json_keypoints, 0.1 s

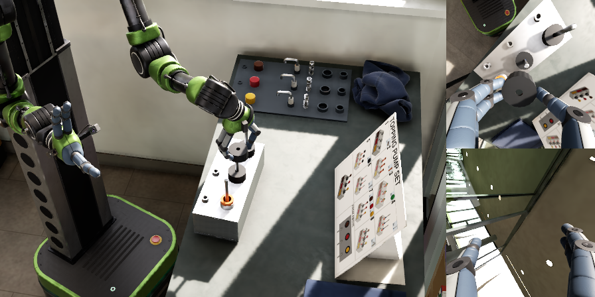R 491 -375 628, 68 -24 69, -65 24 72, 126, tips 0 -75 146, 12 74 147, -12 74 147. L 590 81 259, 0 1 -100, 49 87 1, 46, tips 0 30 145, 12 -33 147, -12 -32 146. Base. Camera 1275 -983 1551, -40 58 -71, 84 55 -3
{"right": {"points": [409.7, -345.7, 545.0, 538.6, -392.4, 575.7, 443.4, -357.5, 680.9], "thumb": [0.0, -74.9, 145.6], "index": [11.5, 73.7, 146.7], "middle": [-11.5, 73.7, 146.7]}, "left": {"points": [589.6, 80.5, 379.3, 605.8, 109.9, 259.5, 573.6, 52.4, 259.1], "thumb": [0.0, 30.5, 144.6], "index": [11.5, -32.8, 146.6], "middle": [-11.5, -32.2, 146.3]}, "base": [0.0, 0.0, 0.000]}

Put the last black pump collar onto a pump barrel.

{"right": {"points": [409.7, -346.0, 544.9, 538.7, -392.5, 575.6, 443.4, -357.6, 680.8], "thumb": [0.0, -74.8, 145.6], "index": [11.5, 73.6, 146.8], "middle": [-11.5, 73.6, 146.8]}, "left": {"points": [614.5, 12.7, 380.9, 628.2, 34.4, 260.9, 601.4, -9.4, 260.9], "thumb": [0.0, 14.8, 140.3], "index": [11.5, -17.8, 143.6], "middle": [-11.5, -17.2, 143.3]}}
